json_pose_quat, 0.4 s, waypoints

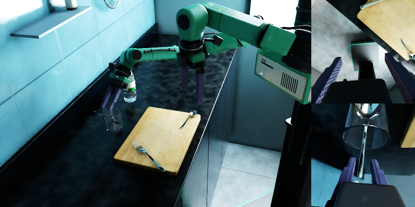R 672 -349 130, 66 38 -65, -50 86 0, 28. L 465 -11 316, 0 0 -100, 0 -100 0, 80. Camera 861 695 813, -30 -78 -55, -91 40 -7
{"right": {"position": [0.672, -0.349, 0.130], "rotation": [0.403, -0.235, 0.877, 0.111], "gripper": 0.028}, "left": {"position": [0.465, -0.011, 0.316], "rotation": [0.001, -1.000, 0.000, 0.001], "gripper": 0.080}}

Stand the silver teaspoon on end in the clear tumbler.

{"right": {"position": [0.650, -0.357, 0.149], "rotation": [0.391, -0.275, 0.874, 0.086], "gripper": 0.032}, "left": {"position": [0.464, -0.011, 0.316], "rotation": [0.000, -1.000, 0.000, 0.001]}}
